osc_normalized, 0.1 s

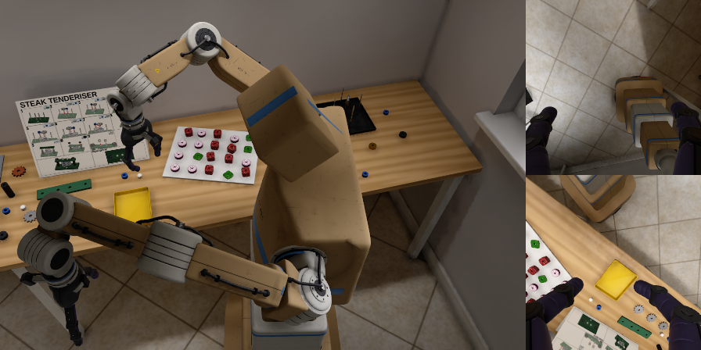R 432 -197 377, -3 2 -100, 67 74 0, 58, tips 0 -43 146, 0 31 147. L 483 257 421, 0 0 -100, 0 -100 0, 126, tips 0 75 146, 0 -74 147. Base. Camera 124 649 1336, -2 -64 -77, -100 2 1

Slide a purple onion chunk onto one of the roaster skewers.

[0.024, -0.048, -0.031, 0.006, 0.006, -0.117, 0.28, 0.000, 0.028, 0.000, 0.000, -0.006, 0.001, 0.000, 0.000, 0.000, 0.000, 0.000, 0.000, -1.00, 0.000, 0.000, 0.000, 0.000, 0.000, 0.000, 0.000, 0.000, 0.000]
